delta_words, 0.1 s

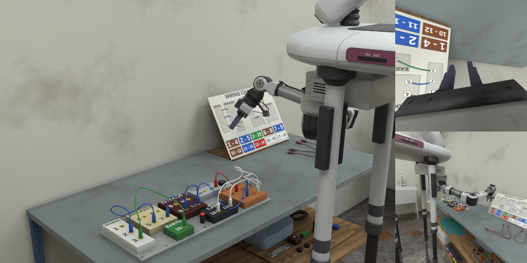R 141 597 1994, -55 83 13, -22 0 -97, 29. Base. Camera 772, -1 30 95, 100 2 0

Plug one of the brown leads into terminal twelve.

R right 54 down 14 away 34 tipaway 1 cw 9 tipleft 4 B500500500
